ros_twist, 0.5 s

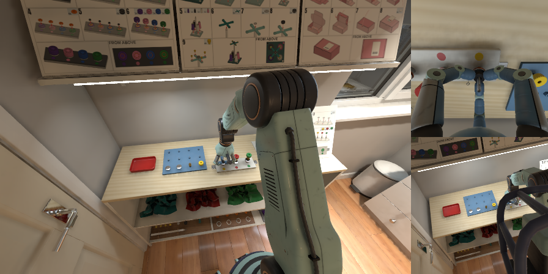R 458 -121 34, 1 0 -100, 73 68 0, 16, tips 0 -17 133, 14 8 133, -13 8 133. Base. Head -25 42. Camera 47 175 666, 67 -31 -67, -42 -91 0

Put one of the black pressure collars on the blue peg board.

twist: {linear: {x: 0.000, y: 0.000, z: 0.016}, angular: {x: 0.00, y: 0.00, z: 0.00}}
gripper: {position: 0.000}
thumb: {thumb_x: 0.000, thumb_y: 0.010, thumb_z: -0.003}
index: {index_x: -0.002, index_y: 0.000, index_z: -0.006}
middle: {middle_x: 0.002, middle_y: -0.001, middle_z: -0.005}
cmd_vel: {linear: {x: 0.000, y: 0.000}, angular: {z: 0.000}}
head: {pan: 0.00, tilt: 0.00}
